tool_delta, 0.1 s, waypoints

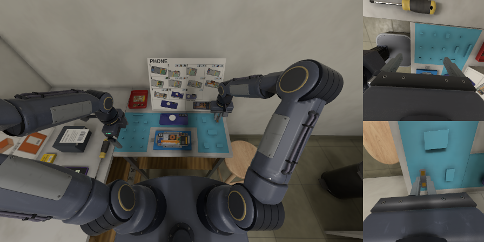R 209 651 463, 0 100 0, -100 0 1, 15. L -271 558 303, 0 100 0, 1 0 100, 110. Base. Head 0 56. Camera 1444, 0 83 56, 100 0 0

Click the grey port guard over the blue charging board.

R505512484500499500499 L501501500500500500500 B501500500
